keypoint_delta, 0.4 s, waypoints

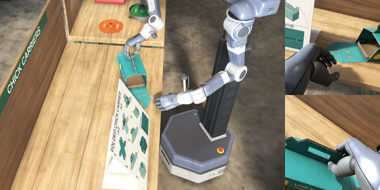R -28 1219 1549, -12 96 -24, -98 -16 -15, 0, tips 15 44 121, 22 57 124, 4 58 123, -12 60 121, -27 62 109. L 134 1297 1293, -28 71 65, 92 0 39, 21, tips 15 -29 124, 21 -64 126, 4 -65 125, -12 -65 121, -27 -67 109. Base. Camera 2199, 2 70 71, 100 -3 0

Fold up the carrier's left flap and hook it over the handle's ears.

R503454510501500501501501500t500511495i499489495m500493497r500499499l502499500 L500500500504500501495501498t500500500i500501500l500501500 B500500500
